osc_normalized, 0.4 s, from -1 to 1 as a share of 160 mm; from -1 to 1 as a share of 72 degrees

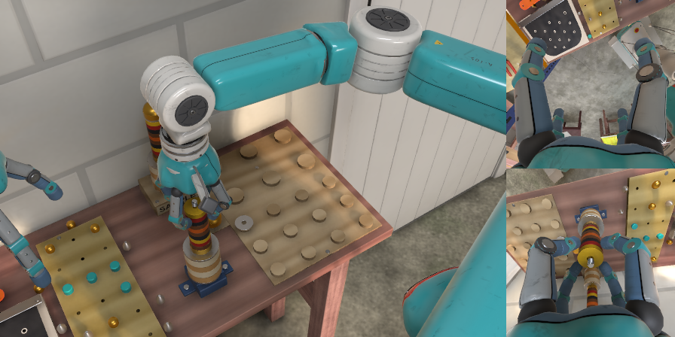R 487 3 186, 0 0 -100, 97 25 0, 40, tips 0 -27 123, 26 0 123, 0 26 123, -26 0 122. L 508 249 374, 0 0 -100, 0 -100 0, 126, tips 0 73 123, 73 0 123, 0 -73 123, -73 0 123. Camera 109 336 819, 42 -52 -74, -79 -61 -2

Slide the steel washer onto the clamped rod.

[-0.053, -0.114, 0.091, 0.000, 0.001, -0.007, 0.31, 0.000, 0.000, 0.000, 0.000, 0.000, 0.000, 0.000, 0.000, 0.000, 0.000, 0.000, 0.000, 0.000, 0.000, 0.000, 0.000, 0.000, 0.000, -1.00, 0.000, 0.000, 0.000, 0.000, 0.000, 0.000, 0.000, 0.000, 0.000, 0.000, 0.000, 0.000]
